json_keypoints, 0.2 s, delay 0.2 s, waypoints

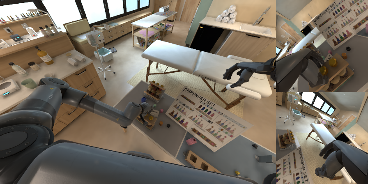R 521 -387 1318, 1 0 -100, 100 9 1, 40, tips 16 19 124, 26 75 124, 6 75 125, -13 40 67. L 406 5 1025, 0 -1 -100, -83 55 0, 38, tips 17 -19 123, 26 -74 124, 6 -74 124, -13 -40 66. Base. Camera 123 14 1650, 60 10 -79, 17 -99 0
{"right": {"points": [520.6, -388.0, 1437.5, 491.4, -390.1, 1317.4, 551.0, -384.8, 1317.7], "thumb": [16.4, 18.7, 123.9], "index": [26.1, 74.8, 124.4], "middle": [5.6, 75.4, 124.8], "ring": [-13.1, 40.2, 66.7]}, "left": {"points": [406.1, 5.8, 1144.8, 381.4, 21.1, 1024.8, 430.2, -11.1, 1024.9], "thumb": [16.7, -19.1, 123.3], "index": [26.0, -74.1, 124.4], "middle": [5.6, -74.0, 124.4], "ring": [-13.1, -40.3, 66.2]}, "base": [0.0, 0.0, 0.000]}

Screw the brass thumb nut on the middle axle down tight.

{"right": {"points": [520.6, -388.9, 1436.9, 491.2, -391.0, 1316.8, 551.2, -385.6, 1317.1], "thumb": [16.3, 18.8, 123.9], "index": [26.1, 75.0, 124.3], "middle": [5.6, 74.9, 124.0], "ring": [-13.1, 40.2, 66.8]}, "left": {"points": [406.6, 5.4, 1144.7, 381.3, 2.6, 1024.6, 433.2, 5.7, 1024.8], "thumb": [16.5, -21.4, 123.3], "index": [25.9, -72.7, 125.0], "middle": [5.6, -72.0, 124.4], "ring": [-13.1, -40.3, 67.2]}}
